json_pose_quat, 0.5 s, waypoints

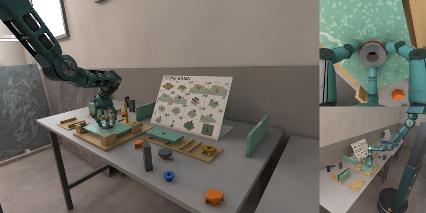R 374 288 60, 4 5 -100, 82 -57 1, 57, tips 0 -37 153, 32 18 153, -32 18 153. Base. Camera 224 -661 383, 42 87 -26, 89 -45 -7
{"arm": {"position": [0.374, 0.288, 0.060], "rotation": [0.010, -0.886, -0.463, -0.029], "gripper": 0.057, "thumb": [0.000, -0.037, 0.153], "index": [0.032, 0.018, 0.153], "middle": [-0.032, 0.018, 0.153]}, "base": [0.000, 0.000, 0.000]}

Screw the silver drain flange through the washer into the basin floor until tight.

{"arm": {"position": [0.374, 0.287, 0.059], "rotation": [-0.006, -0.510, -0.860, -0.028], "index": [0.032, 0.018, 0.152]}}
